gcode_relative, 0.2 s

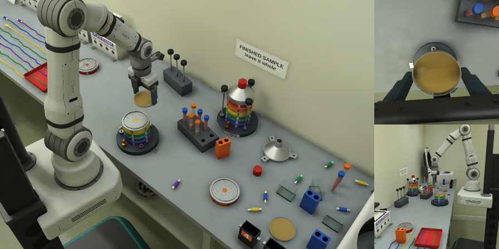R 408 107 210, 1 0 -100, 19 -98 0, 87. Base. Camera -146 -852 1203, 43 54 -72, 79 -62 0

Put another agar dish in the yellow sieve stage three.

G91 G1 X-29.9 Y0.8 Z-24.4 A0.0 B0.0 C0.0 S85.0
